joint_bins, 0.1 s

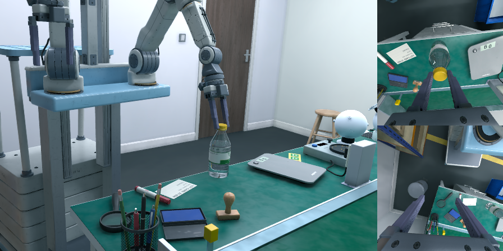R joints 33 -5 113 0 73 -33, 527 -344 401, 0 0 -100, 0 100 0, 80. L joints -3 28 119 13 13 -22, 733 148 187, 33 -7 -94, 21 98 0, 35. Torso joints 717. Camera 1401 -794 486, -63 73 -26, 75 66 5

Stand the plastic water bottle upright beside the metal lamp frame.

128 128 128 128 128 128 255 128 125 128 125 131 131 81 128
